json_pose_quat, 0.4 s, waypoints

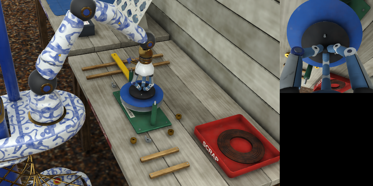R 516 13 131, 0 0 -100, 100 1 0, 9, tips 0 -17 143, 10 4 143, -9 4 143. Base. Camera -40 -1127 1063, 34 72 -61, 92 -39 6
{"arm": {"position": [0.516, 0.013, 0.131], "rotation": [0.000, -0.702, -0.712, 0.002], "gripper": 0.009, "thumb": [0.000, -0.017, 0.143], "index": [0.010, 0.004, 0.143], "middle": [-0.009, 0.004, 0.143]}, "base": [0.000, 0.000, 0.000]}

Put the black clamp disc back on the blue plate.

{"arm": {"position": [0.515, 0.013, 0.127], "rotation": [-0.001, -0.705, -0.709, 0.001], "gripper": 0.006, "thumb": [0.000, -0.002, 0.134], "index": [-0.014, -0.008, 0.124], "middle": [0.015, -0.007, 0.124]}, "base": [0.001, 0.001, 0.000]}
